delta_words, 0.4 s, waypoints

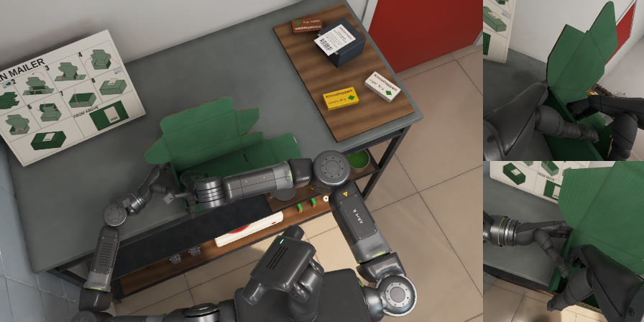R -208 1279 463, -23 95 -20, -29 12 95, 89, tips 15 -7 124, 19 97 125, 4 97 125, -13 92 121, -28 93 108. L -221 1270 518, 96 25 9, 5 13 -99, 96, tips 52 9 117, 18 -147 93, 3 -136 116, -15 -131 110, -35 -116 93. Base. Camera 2191, -4 91 41, 100 4 0

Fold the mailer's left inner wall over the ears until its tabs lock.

R left 2 down 1 tipaway 0 close 3t500504501i502499501m500500500r500500500l500500500 L right 2 down 16 near 2 tipaway 1 tipleft 9t471504504i502500501m500501500r500499500l500500500 B500501500
